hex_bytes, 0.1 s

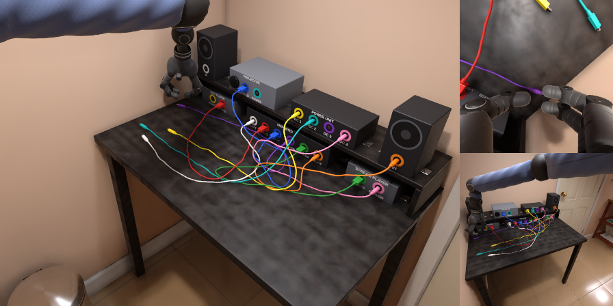R -178 709 1316, -10 98 17, -99 -12 11, 18, tips 0 -21 159, 15 19 160, -15 20 160. Base. Camera 775, 1 60 80, 100 -1 0

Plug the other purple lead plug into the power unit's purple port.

7DD80B8047FA808723E0C800800800800800800800800800800800800
